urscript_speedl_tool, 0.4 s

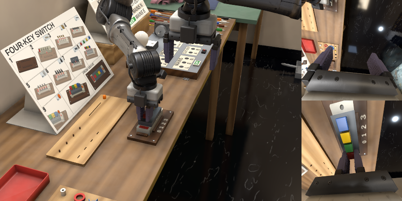R -16 657 974, 0 100 0, 94 0 -35, 15. L 93 386 803, 0 100 0, 94 0 -34, 94. Base. Camera 1528, 0 53 85, 100 0 0

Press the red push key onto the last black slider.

speedl(in_tool([0.000, 0.000, 0.000, 0.00, 0.00, 0.00]), a=5) # right
rq_move(172) # right
speedl(in_tool([0.000, 0.000, 0.000, 0.00, 0.00, 0.00]), a=5) # left
rq_move(0) # left
set_base([0.000, 0.000, 0.000])
